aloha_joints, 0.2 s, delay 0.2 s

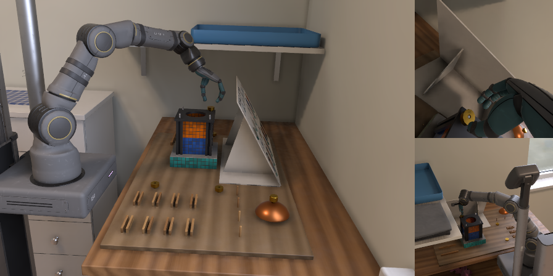R joints -47 27 1 73 -34 61 66, 479 336 1026, 0 0 -100, 99 -12 0, 33, tips 12 17 105, 20 62 106, 5 62 105. Torso joints 495. Base. Camera 551 -955 1344, -6 94 -34, 100 7 3
[-0.813, 0.465, 0.010, 1.278, -0.594, 1.069, 1.148, 0.40, 0.012, 0.017, 0.105, 0.020, 0.062, 0.106, 0.005, 0.062, 0.105, 0.495, 0.000, 0.000, 0.000]

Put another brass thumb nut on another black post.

[-0.815, 0.467, 0.010, 1.276, -0.595, 1.070, 1.150, 0.40, 0.012, 0.017, 0.105, 0.020, 0.062, 0.105, 0.005, 0.062, 0.105, 0.495, -0.012, 0.023, 0.000]
